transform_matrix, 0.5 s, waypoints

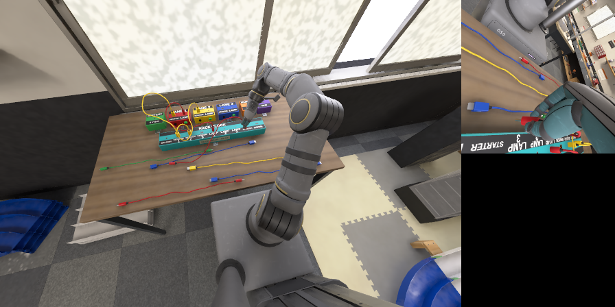R 458 -23 110, 14 18 -97, -78 62 0, 1, tips 13 30 105, 14 50 106, 6 38 53. Base. Camera 7 143 626, 52 -11 -85, -21 -98 0
matrix: -0.606 -0.783 0.143 0.458 -0.763 0.622 0.177 -0.023 -0.227 -0.002 -0.974 0.110; gripper: 0.001; thumb: 0.013 0.030 0.105; index: 0.014 0.050 0.106; middle: 0.006 0.038 0.053
base: 0.000 0.000 0.000

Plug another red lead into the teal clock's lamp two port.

matrix: -0.842 -0.316 0.438 0.470 -0.280 0.949 0.147 0.033 -0.462 0.001 -0.887 0.113; thumb: 0.016 0.046 0.099; index: 0.017 0.033 0.099; middle: 0.006 0.038 0.054
